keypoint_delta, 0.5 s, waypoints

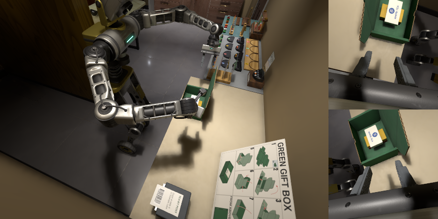R 154 581 472, 29 77 57, 87 4 -48, 51. L 282 565 818, -13 90 -41, -95 0 31, 49. Base. Camera 1574, 1 78 63, 100 -2 0

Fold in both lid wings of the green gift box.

R556493466472497503491492525 L545496473500500500500499499 B500500500
